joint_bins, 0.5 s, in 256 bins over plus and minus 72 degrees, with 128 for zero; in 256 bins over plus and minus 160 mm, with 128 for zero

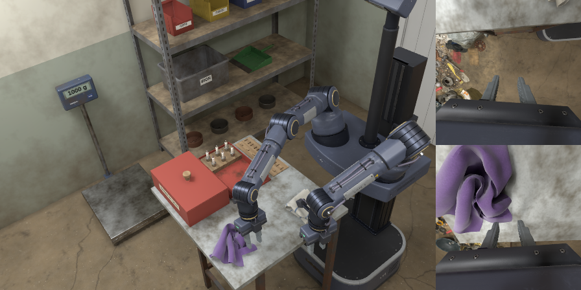R joints -21 84 -8 26 0 70 109, 666 69 39, 5 21 -98, -100 -1 -5, 36. L joints 11 40 12 78 -31 65 -86, 554 265 123, 0 0 -100, -99 16 0, 36. Torso joints 499. Base. Camera 1198 813 1301, -38 -66 -65, -82 57 -9

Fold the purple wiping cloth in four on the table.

129 132 128 128 128 124 127 84 128 128 128 128 128 128 128 84 128 128 128 128
